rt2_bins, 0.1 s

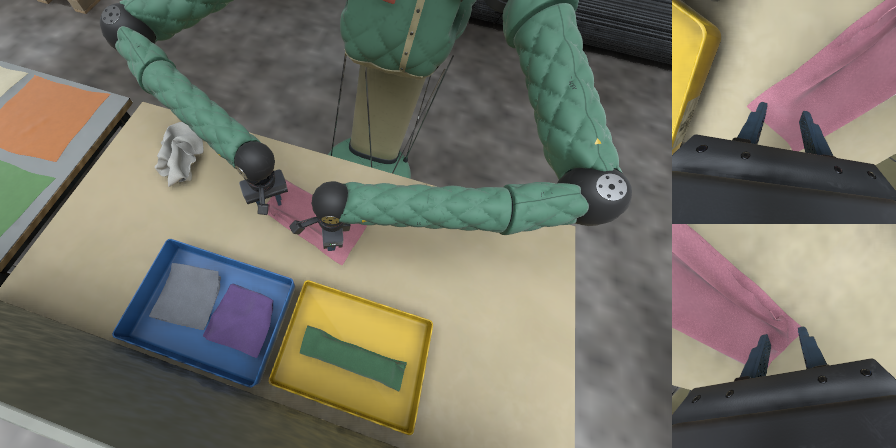R 656 -196 53, 0 0 -100, 64 -77 0, 39. L 704 4 68, 0 0 -100, -92 -40 0, 46. Base. Camera 988 84 847, -39 -9 -92, -31 95 4

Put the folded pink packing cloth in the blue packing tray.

0 127 127 129 128 128 123 164 122 125 129 128 128 140 141 128 128 128
